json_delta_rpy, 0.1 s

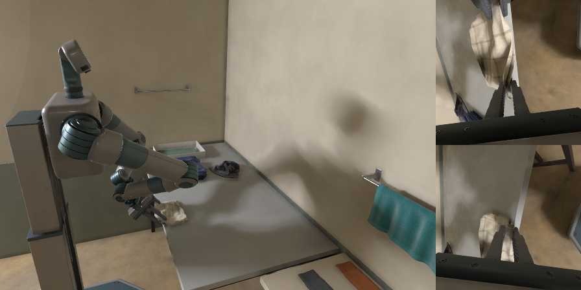R 359 7 26, 67 1 -74, -74 -1 -67, 20. L 358 169 26, 67 1 -74, -74 -1 -67, 16. Base. Camera 171 -1212 900, 34 87 -36, 93 -36 2

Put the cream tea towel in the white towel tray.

{"right": {"position": {"x": -2.4, "y": 0.0, "z": -1.2}, "rotation": {"roll": 0.1, "pitch": 0.2, "yaw": 0.0}, "grip": 0.11}, "left": {"position": {"x": -2.8, "y": 0.0, "z": -1.2}, "grip": 0.07}}
